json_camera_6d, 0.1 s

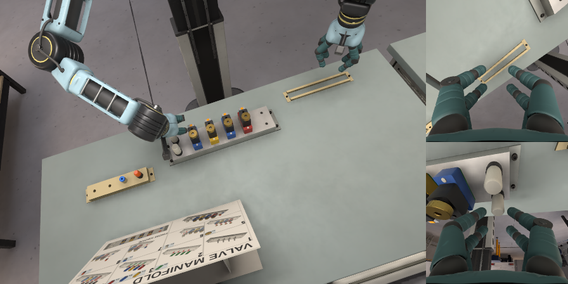R -133 -42 785, 7 0 100, -98 21 6, 33, tips 19 -25 131, 19 25 131, -19 25 131, -19 -25 131. L 347 -233 719, 14 44 89, -90 -33 30, 35, tips 18 26 131, 19 -26 131, -19 -26 131, -19 26 131. Base. Camera 763, -14 -43 -89
{"right": {"position": [-0.133, -0.042, 0.785], "rotation": [0.209, 0.978, -0.017, -0.976, 0.210, 0.063], "gripper": 0.033, "thumb": [0.019, -0.025, 0.131], "index": [0.019, 0.025, 0.131], "middle": [-0.019, 0.025, 0.131], "ring": [-0.019, -0.025, 0.131]}, "left": {"position": [0.347, -0.233, 0.719], "rotation": [-0.423, 0.839, -0.343, -0.895, -0.327, 0.302], "gripper": 0.035, "thumb": [0.018, 0.026, 0.131], "index": [0.019, -0.026, 0.131], "middle": [-0.019, -0.026, 0.131], "ring": [-0.019, 0.026, 0.131]}, "base": [0.000, 0.000, 0.000]}

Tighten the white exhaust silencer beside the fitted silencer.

{"right": {"position": [-0.140, -0.038, 0.785], "rotation": [0.690, 0.724, 0.028, -0.702, 0.678, -0.217], "gripper": 0.033, "thumb": [0.019, -0.025, 0.131], "index": [0.019, 0.024, 0.132], "middle": [-0.019, 0.024, 0.131], "ring": [-0.019, -0.025, 0.131]}, "left": {"position": [0.347, -0.233, 0.720], "rotation": [-0.423, 0.838, -0.344, -0.895, -0.327, 0.302], "gripper": 0.035, "thumb": [0.018, 0.026, 0.131], "index": [0.019, -0.026, 0.131], "middle": [-0.019, -0.026, 0.131], "ring": [-0.019, 0.025, 0.131]}, "base": [0.000, 0.000, 0.000]}
